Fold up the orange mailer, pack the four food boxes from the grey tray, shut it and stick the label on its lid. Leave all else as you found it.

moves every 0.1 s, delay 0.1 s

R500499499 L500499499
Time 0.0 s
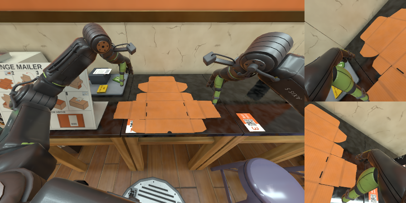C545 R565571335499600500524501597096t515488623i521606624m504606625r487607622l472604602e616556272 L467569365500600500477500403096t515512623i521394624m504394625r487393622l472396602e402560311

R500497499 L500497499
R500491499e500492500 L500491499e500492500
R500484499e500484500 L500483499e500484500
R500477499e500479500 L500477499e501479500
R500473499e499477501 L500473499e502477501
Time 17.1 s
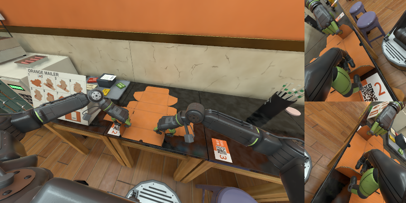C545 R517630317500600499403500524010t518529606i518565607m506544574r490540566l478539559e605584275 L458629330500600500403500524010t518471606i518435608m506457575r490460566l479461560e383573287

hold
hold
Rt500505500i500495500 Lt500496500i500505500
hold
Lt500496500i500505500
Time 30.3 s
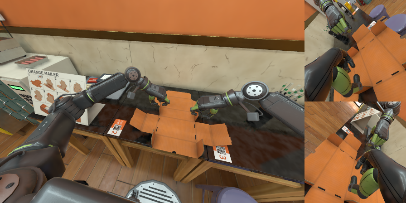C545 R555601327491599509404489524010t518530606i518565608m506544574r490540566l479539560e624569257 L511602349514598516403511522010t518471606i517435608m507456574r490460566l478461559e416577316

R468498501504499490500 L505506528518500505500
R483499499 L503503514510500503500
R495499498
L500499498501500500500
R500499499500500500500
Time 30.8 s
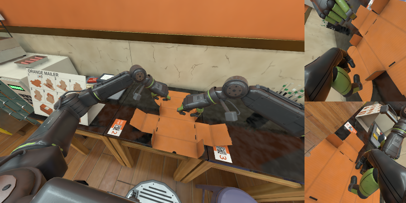C545 R544600328503599514403500523010t518530606i518565608m506544574r490540566l479539560e619564266 L512603360508593536403500523010t518471606i517435608m507456574r490460566l478461559e421575318

hold
hold
hold
Rt500499502i500501503m500500501
Rt500493509i499509511m499501511r500499505l500500501
Rt501482517i500524518m498509532r499501524l501497513
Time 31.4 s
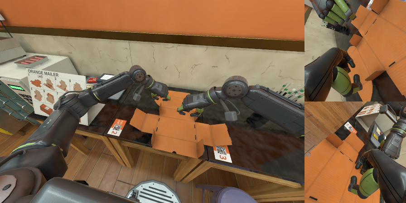C545 R544600328503599514403500523011t518529607i518566610m506543575r490540566l479539560e619564266 L512604360508593536403500523010t518471606i517435608m507456574r490460566l478461559e421575318

Rt500469516i500533513m498538547r498527550l499509538
Rt498468508i504529504m498559538r498558549l495541547
Rt498476500i504515499m500553518r499559530l491562530
Rt498488498i503507499r499543506l492555506
Ri501503500r500516498l498530493
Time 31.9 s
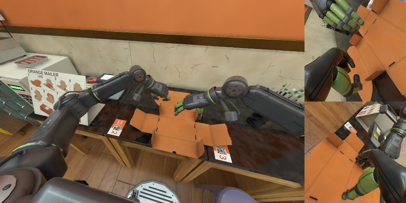C545 R544600328503599514403500523096t516491624i520603624m504601626r488594623l472585609e619564266 L512604360508593536403500523010t518471606i517435608m507456574r490460566l478461559e421575318

Rm500503500r500509499
Rl501504498
hold
Rl500502499
hold
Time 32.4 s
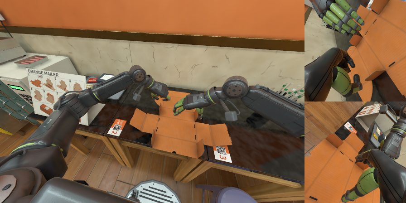C545 R544600328503599514403500523096t515488623i521605625m504606625r488607622l472604602e619564266 L512604360508593536403500523010t518471606i517435608m507456574r490460566l478461559e421575318

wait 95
R497505500t500516501i500488501m500488500r500488500l500491504 L490500497498499499500t500503500i500497500
R494511501 L479502495495499497500
R493515502t499514501i500488500m500488500r500490499l500493504 L468503494493499496500
R493517503t499512500i500491499m500488500r500490499l501493503 L463504493491498496500
R494520502t500506500i500490500m500488500r500489500l501487503 L460505492491498496500
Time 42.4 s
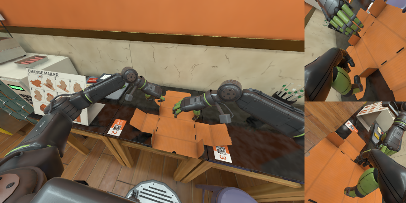C545 R542607329503599513403500523070t515506625i521590625m504592625r488594621l472595607e617568268 L500605357512595527402507521014t518473606i517432608m507456574r490460566l478461559e410577313

R496520501t500505500i500495500m500489500r500488500 L461506491491498496500
R497519501t500504500i500495500m500495500r500495500 L462508492491498496500
R497519501t500503500i500498500m499500500r500495500 L462511492491498496500
R497520500t501514499i500492500m500498500 L463515492491498495500e476501479
R498520500t500503500i500498500e498507500 L466519492492498494500e478501479
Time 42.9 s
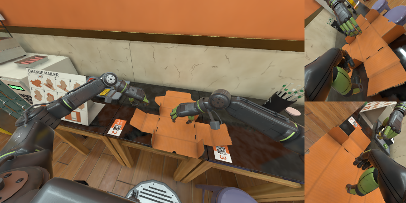C545 R540617330503599513403500523055t515513625i520582625m504582625r488582622l473583609e616572268 L482610353519597513403517516014t518473606i517432608m507456574r490460566l478461559e398578303

R499520500t501512498i500492499m500494499e498507500 L470524493493498493500
R500520500t499494500i501502500m500499500e498508499 L475527494495497493500
R500520499m500501500 L482524495496498494500
R501519499 L491519496498499496500
R501518499i500502500 L504517496
